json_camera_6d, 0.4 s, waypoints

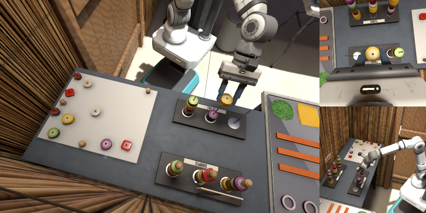R 228 -24 568, -18 84 52, -97 -24 5, 40. Camera 665, 6 -45 -89
{"arm": {"position": [0.228, -0.024, 0.568], "rotation": [-0.168, 0.493, -0.854, -0.969, -0.242, 0.050], "gripper": 0.040}}

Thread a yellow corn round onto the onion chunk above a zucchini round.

{"arm": {"position": [0.226, -0.014, 0.587], "rotation": [-0.168, 0.493, -0.854, -0.969, -0.243, 0.051], "gripper": 0.037}}
